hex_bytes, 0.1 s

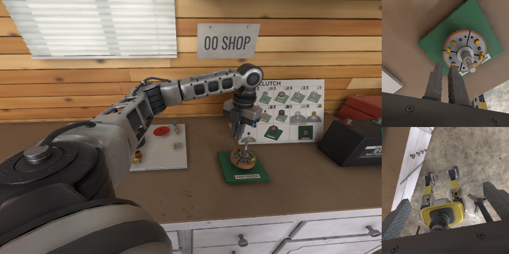R 285 15 15, 0 100 0, 64 0 -77, 110. L 164 308 419, 1 100 0, 68 -1 -73, 10. Base. Head 50 33. Camera 448, 0 54 84, 100 0 0

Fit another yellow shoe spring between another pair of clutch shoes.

80080080080080080000071F7497C780A7F8882E09800800800800800
